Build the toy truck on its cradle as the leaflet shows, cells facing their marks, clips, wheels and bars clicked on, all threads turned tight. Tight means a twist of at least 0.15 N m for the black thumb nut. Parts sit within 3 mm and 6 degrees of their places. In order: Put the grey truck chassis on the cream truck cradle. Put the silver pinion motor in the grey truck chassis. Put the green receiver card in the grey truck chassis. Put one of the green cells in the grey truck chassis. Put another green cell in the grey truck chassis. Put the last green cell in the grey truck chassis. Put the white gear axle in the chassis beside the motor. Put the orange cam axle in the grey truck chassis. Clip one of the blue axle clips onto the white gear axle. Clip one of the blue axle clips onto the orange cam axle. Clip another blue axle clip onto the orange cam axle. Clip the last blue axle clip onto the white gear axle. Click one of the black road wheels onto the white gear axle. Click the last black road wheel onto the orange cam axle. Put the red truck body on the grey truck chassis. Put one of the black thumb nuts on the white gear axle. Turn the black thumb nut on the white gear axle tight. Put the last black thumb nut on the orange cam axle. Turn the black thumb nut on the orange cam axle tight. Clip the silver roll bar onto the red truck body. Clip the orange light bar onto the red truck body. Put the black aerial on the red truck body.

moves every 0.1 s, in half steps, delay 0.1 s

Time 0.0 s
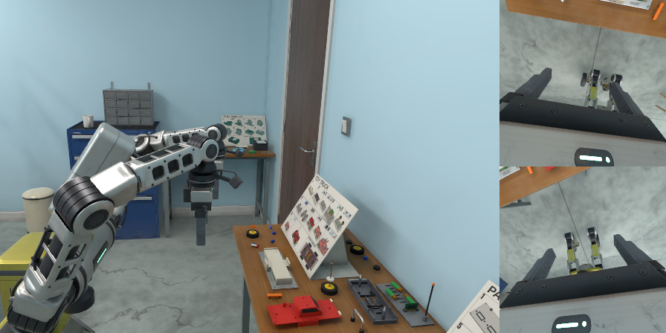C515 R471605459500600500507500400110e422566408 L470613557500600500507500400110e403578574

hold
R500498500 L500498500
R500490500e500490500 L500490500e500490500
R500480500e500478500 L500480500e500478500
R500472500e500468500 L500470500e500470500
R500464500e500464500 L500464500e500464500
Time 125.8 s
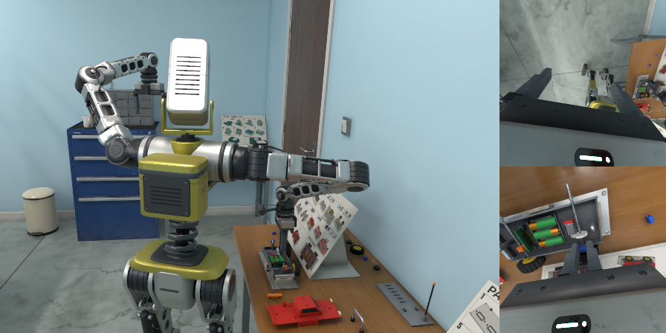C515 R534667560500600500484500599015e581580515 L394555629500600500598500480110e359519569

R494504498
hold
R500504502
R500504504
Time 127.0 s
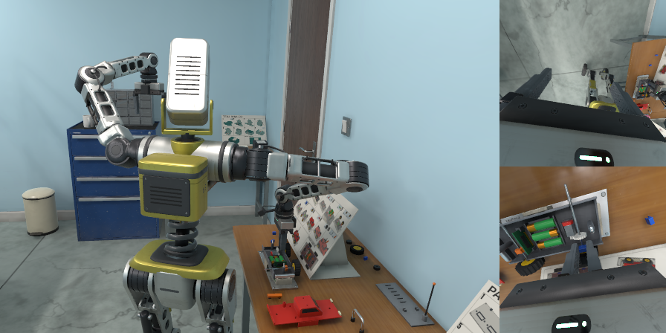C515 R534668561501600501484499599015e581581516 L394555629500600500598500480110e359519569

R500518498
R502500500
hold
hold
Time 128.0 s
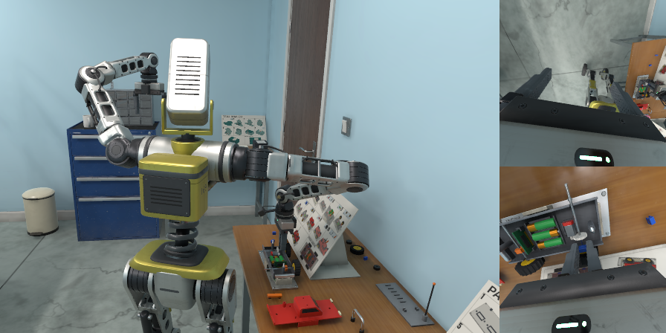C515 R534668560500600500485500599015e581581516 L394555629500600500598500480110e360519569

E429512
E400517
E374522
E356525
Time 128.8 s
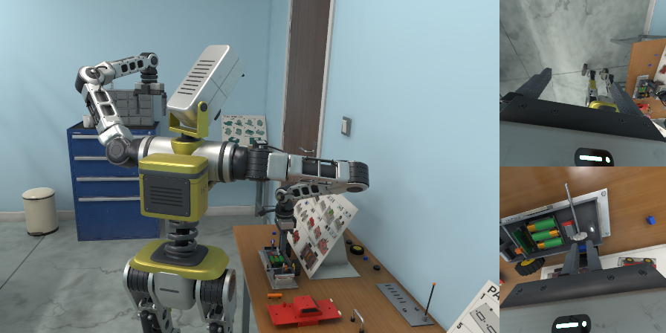C515 R534668560500600500485500599015e581581516 L394555629500600500598500480110e360519569

E389519
E418514
E451508
hold
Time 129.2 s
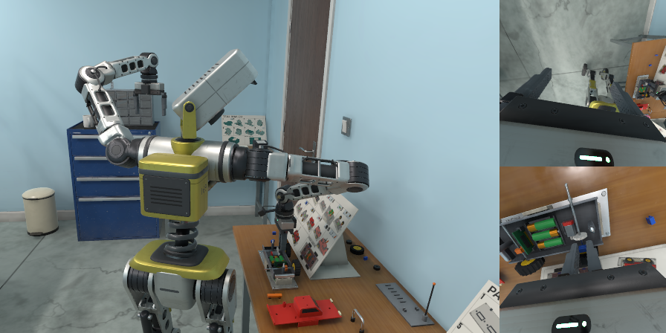C515 R534668560500600500485500599015e581581516 L394555629500600500598500480110e359519569

hold
hold
hold
hold
hold
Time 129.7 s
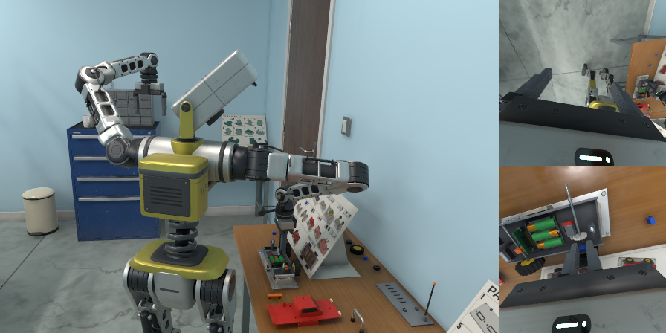C515 R534668560500600500485500599015e581581516 L394555629500600500598500480110e359519569

R500500500500500500510
R500500500500500500505
hold
hold
hold
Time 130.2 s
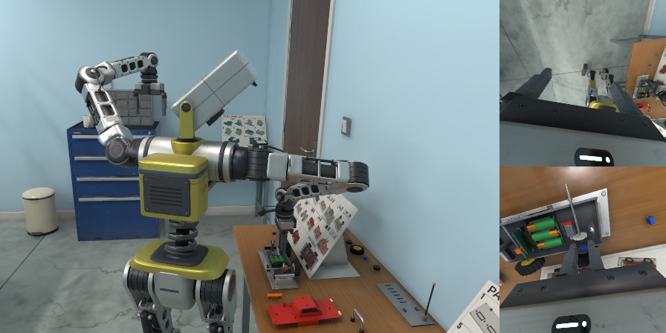C515 R534668561500600500485500599020e581581516 L394555629500600500598500480110e359519569

R500486500
R500468500500502500500
R504440500500508500500
R506414501500514498500
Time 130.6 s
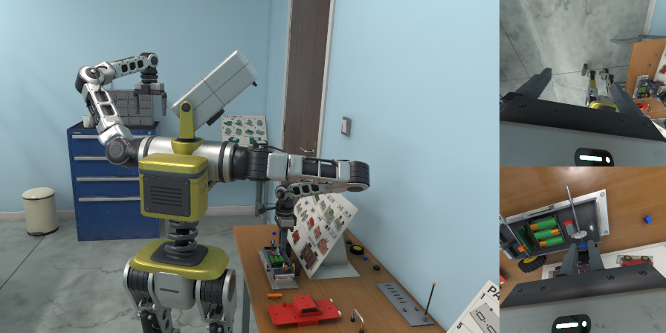C515 R534665560500600500485500599020e581580515 L394555629500600500598500480110e359519569

R506400499500516496500
R506394501500518496500
R508394501498518498500
R508394501498518498503
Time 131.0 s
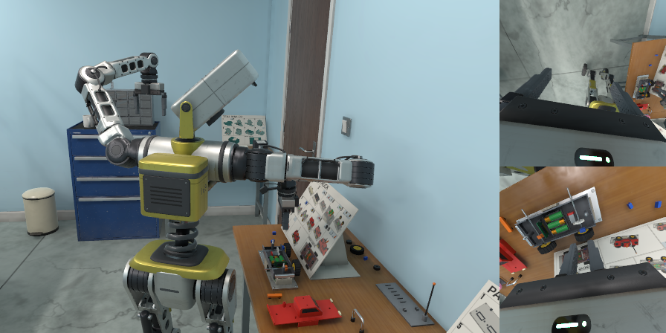C515 R535643561502600501497499600020e581575507 L394555629500600500598500480110e359519569

R510392503498520496500
R516392504498520496500
R527398511498520496500
R542406518498520496500
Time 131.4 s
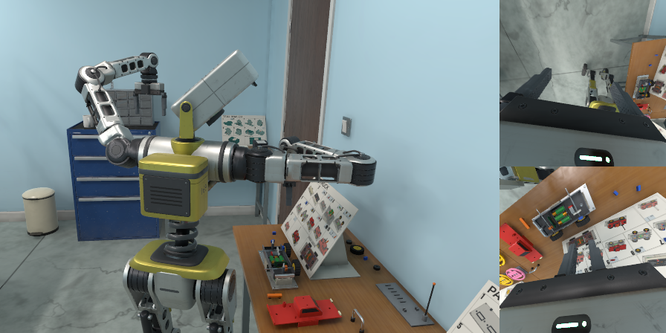C515 R538620561505600500511499599023e581572506 L394555629500600500598500480110e359519569

R561426531498518496500
R578450540497518494500
R590476546497514494500
R596498548499510494500
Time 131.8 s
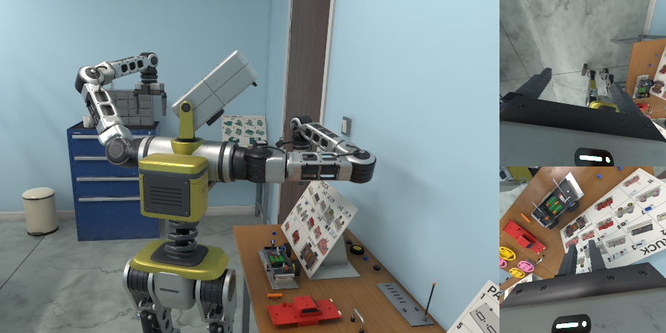C515 R548604566508600499524500597023e581570509 L394555629500600500598500480110e360519569

R600514545499510494500e497498506
R601522537498512496500e499496506
R604526525500514496500
R605530511500514496503
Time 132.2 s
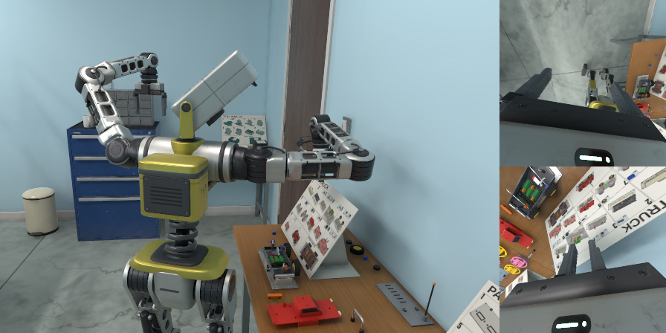C515 R572605577511599495534501594023e581569511 L394555629500600500598500480110e359519569

R604534491500516496500
R599540474500518496500
R590552465500522498500
R578564462498524498500
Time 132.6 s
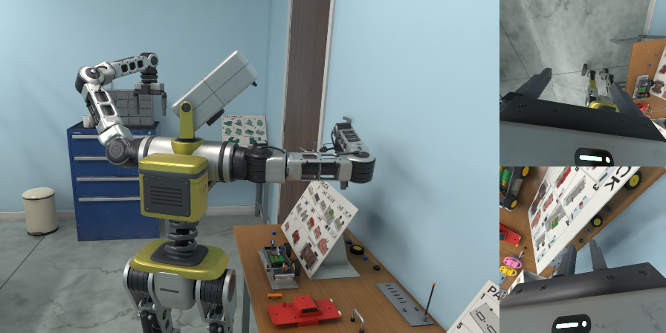C515 R592611576512599494543500590026e581571508 L394555629500600500598500480110e359519569

R566580467498528496500
R551592475498530496503
R536600484496532496500
R523604490497532494500
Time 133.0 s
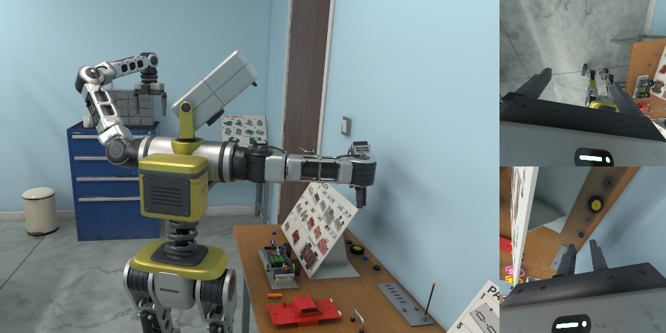C515 R609629569511599490562501578029e581573505 L394555629500600500598500480110e360519569

R515606495497532494500
R508604497496530496500
R506594499496526498500e500516542
R506580499496524498500e497516544
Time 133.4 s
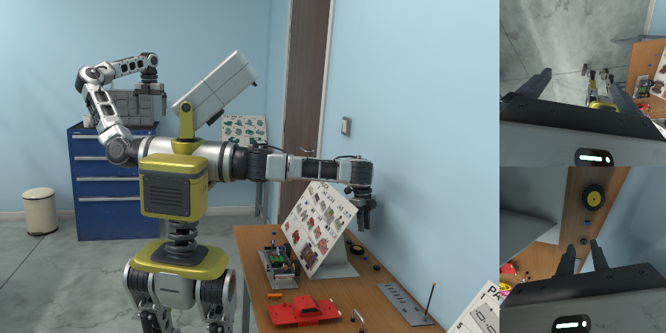C515 R613652567512598484579501561029e581577512 L394555629500600500598500480110e360519569

R504556500498516498500
R500536500500510498500
R500516500
hold
